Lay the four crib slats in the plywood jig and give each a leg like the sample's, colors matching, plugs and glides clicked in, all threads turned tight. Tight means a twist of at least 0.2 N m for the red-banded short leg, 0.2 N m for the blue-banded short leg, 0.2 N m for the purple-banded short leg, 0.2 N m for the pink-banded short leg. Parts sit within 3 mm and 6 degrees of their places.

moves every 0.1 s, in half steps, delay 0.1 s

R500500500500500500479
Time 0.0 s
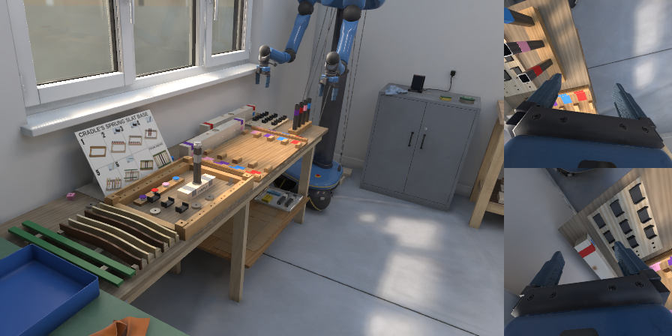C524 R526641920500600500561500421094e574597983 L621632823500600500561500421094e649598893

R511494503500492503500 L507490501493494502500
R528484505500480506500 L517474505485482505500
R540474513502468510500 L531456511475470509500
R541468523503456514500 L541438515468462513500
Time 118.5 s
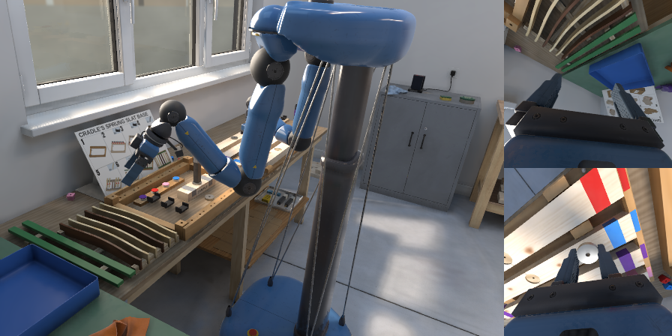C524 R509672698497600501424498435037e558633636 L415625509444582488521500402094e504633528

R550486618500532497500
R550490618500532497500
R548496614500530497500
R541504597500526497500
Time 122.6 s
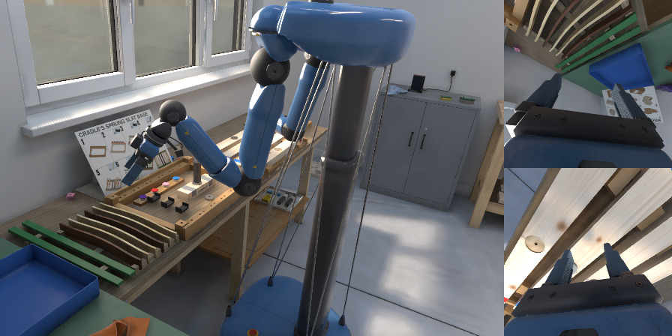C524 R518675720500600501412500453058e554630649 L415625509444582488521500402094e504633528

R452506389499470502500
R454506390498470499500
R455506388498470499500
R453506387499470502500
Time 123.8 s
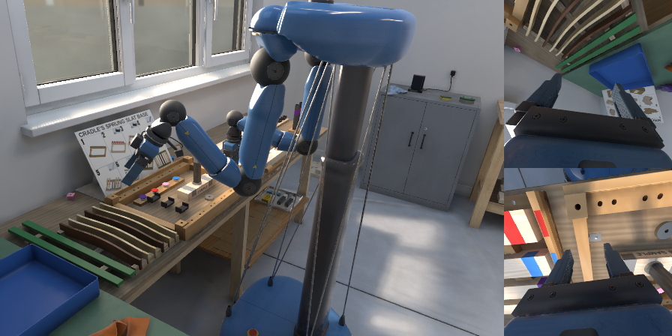C524 R487678646499600501462501407058e564633626 L415625509444582488521500402094e504633528

R448496391499470502500
R448500395500472503500
R449506404500474503500
R453522422498474499500
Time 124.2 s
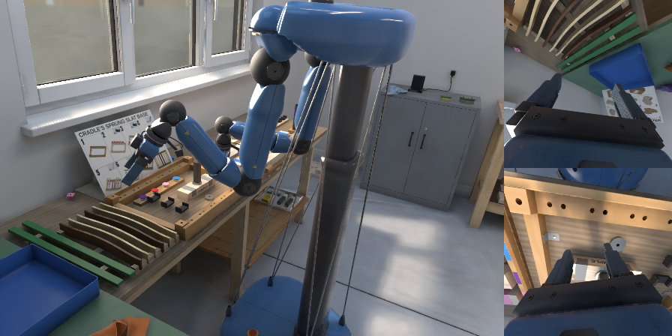C524 R476678622498600502485502401058e556633625 L415625509444582488521500402094e504633528

R460540443496474495500
R474542468495482496500
R488536486498492499500
R495520496
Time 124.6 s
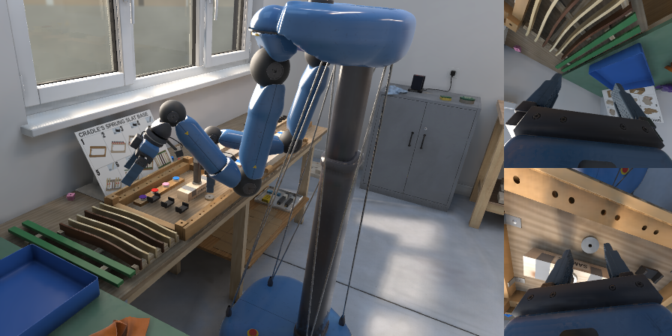C524 R469684609500600501501501400058e547632622 L415625509444582488521500402094e504633528

R498506499
R500500500
hold
hold
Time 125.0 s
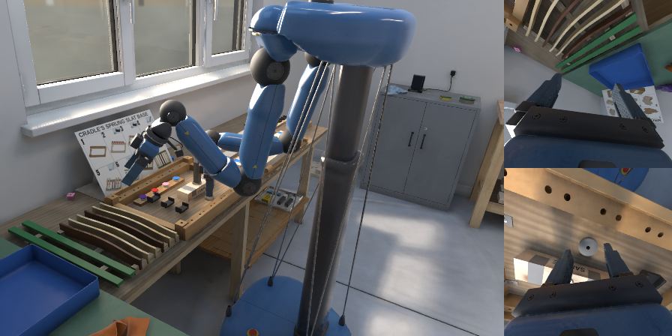C524 R468688608500600500503500400058e547631622 L415625509444582488521500402094e504633528

hold
hold
R500514500
R500528500
R500530500
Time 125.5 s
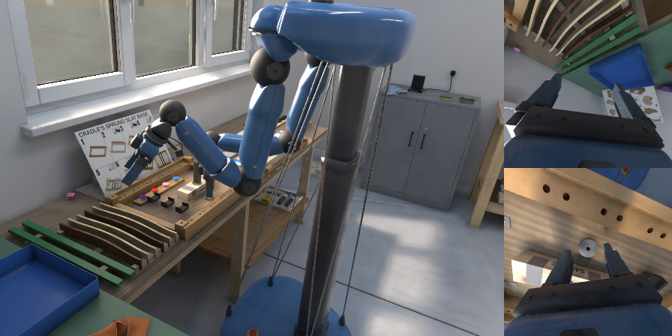C524 R468690608500600500503500400058e547631622 L415625509444582488521500402094e504633528

R499526502
R500516500
hold
R500500500
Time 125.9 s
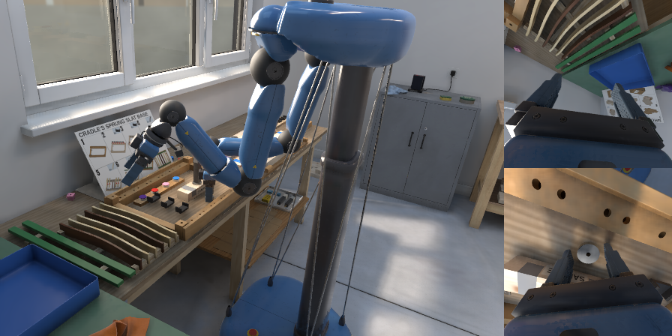C524 R468695608500600500503500400058e546631622 L415625509444582488521500402094e504633528

R500500500500500500460
R500498500500500500460
R500498500500500500460
hold
R500500500500500500460
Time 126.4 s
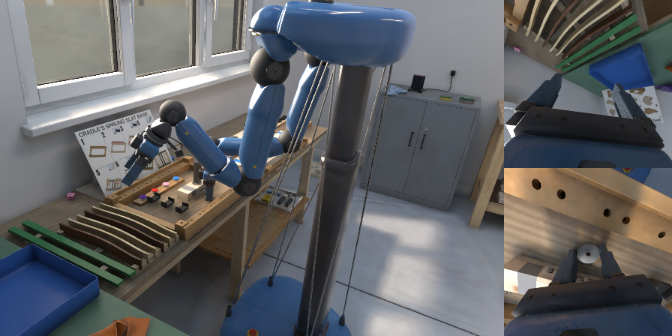C524 R468694608500600500503500400039e546631622 L415625509444582488521500402094e504633528

R500500500500500500490
R500500500500500500490
R500500500500500500490
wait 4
R500492500
R500480500
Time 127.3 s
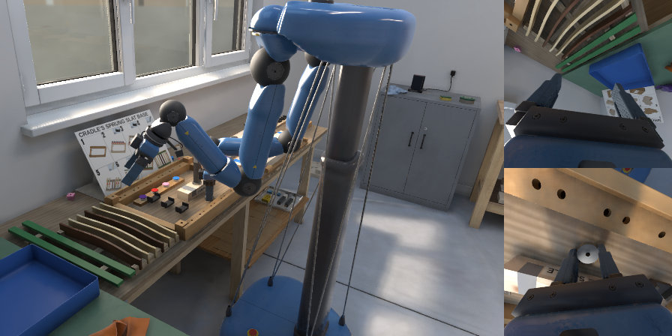C524 R468694608500600500503500400038e546631622 L415625509444582488521500402094e504633528

R499448494502500504500
R500420490503498507500
R514410488502494504500
R529416487502490501500
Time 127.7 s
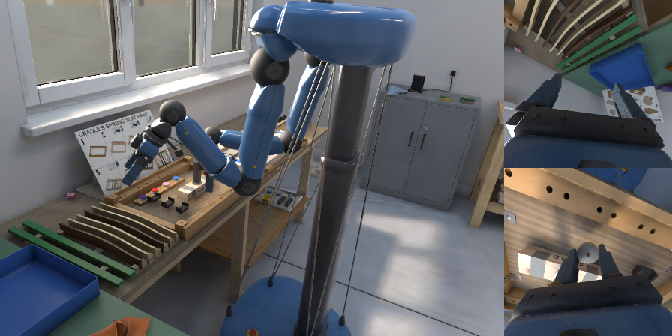C524 R468681607497600501504502400038e548632622 L415625509444582488521500402094e504633528

R533438489500490500500
R529460491
R516480495501496498500
hold
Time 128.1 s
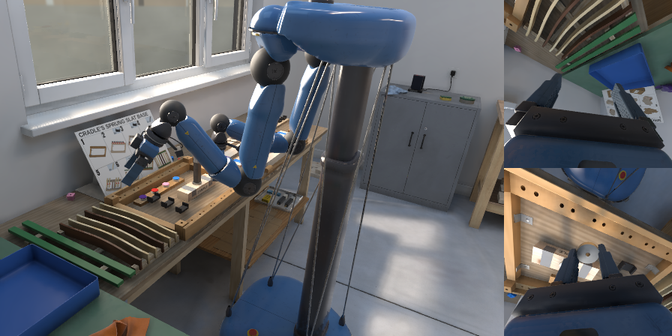C524 R474669605496600502510502401038e551632622 L415625509444582488521500402094e504633528

hold
hold
hold
B500498499
B501491497
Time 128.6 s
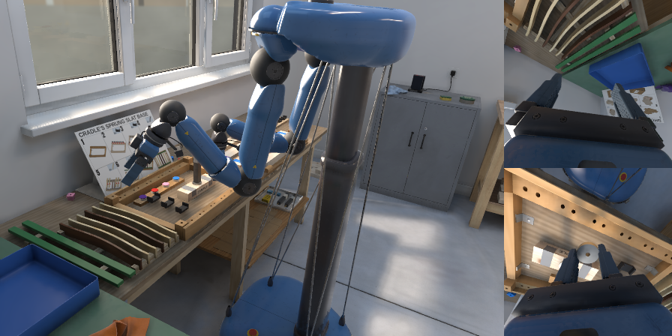C524 R474669605497600502511502401038e551632622 L415625509444582488521500402094e504633528

B502480494
B503470491
R504500508497500500500 B503461489
B503453487
